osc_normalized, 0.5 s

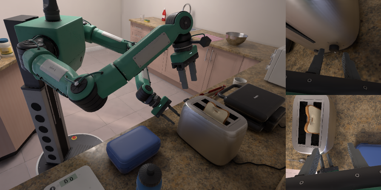R 734 -353 334, 33 -12 -94, -55 -83 -8, 60. L 732 -223 48, 83 -29 -49, -56 -47 -68, 38. Camera 601 -971 648, -5 84 -53, 99 9 5

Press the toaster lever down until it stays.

[-0.001, -0.001, 0.000, 0.000, 0.000, 0.000, -0.09, 0.028, 0.136, 0.374, -0.137, 0.462, 0.082, 0.97]
